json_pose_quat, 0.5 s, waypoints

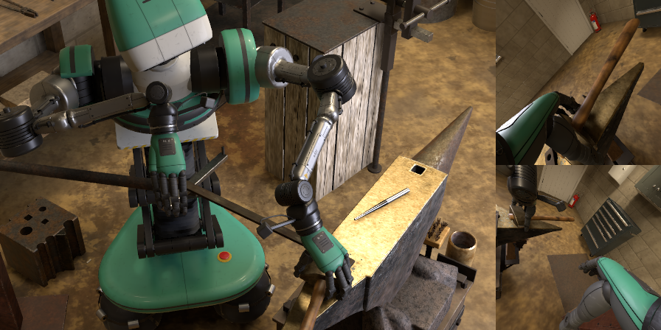R 502 2 954, 0 0 -100, 100 0 0, 96, tips 15 -12 123, 21 106 124, 4 106 125, -13 107 122, -28 104 102. L 710 279 816, -1 1 -100, -85 -52 1, 78, tips 27 13 122, 25 -70 125, 4 -89 128, -17 -86 125, -40 -76 112. Camera 1720 -30 2058, -75 12 -65, 17 99 -2
{"right": {"position": [0.502, 0.002, 0.954], "rotation": [0.000, -0.707, -0.707, 0.000], "gripper": 0.096, "thumb": [0.015, -0.012, 0.123], "index": [0.021, 0.106, 0.124], "middle": [0.004, 0.106, 0.125], "ring": [-0.013, 0.107, 0.122], "little": [-0.028, 0.104, 0.102]}, "left": {"position": [0.710, 0.279, 0.816], "rotation": [0.000, -0.873, 0.488, 0.008], "gripper": 0.078, "thumb": [0.027, 0.013, 0.122], "index": [0.025, -0.070, 0.125], "middle": [0.004, -0.089, 0.128], "ring": [-0.017, -0.086, 0.125], "little": [-0.040, -0.076, 0.112]}}

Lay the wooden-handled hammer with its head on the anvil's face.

{"right": {"position": [0.501, 0.002, 0.955], "rotation": [0.000, -0.707, -0.707, -0.001]}, "left": {"position": [0.707, 0.276, 0.839], "rotation": [-0.001, -0.874, 0.486, 0.005], "gripper": 0.055, "thumb": [0.015, -0.015, 0.126], "index": [0.024, -0.056, 0.121], "middle": [0.004, -0.073, 0.125], "ring": [-0.015, -0.073, 0.124], "little": [-0.035, -0.068, 0.113]}}
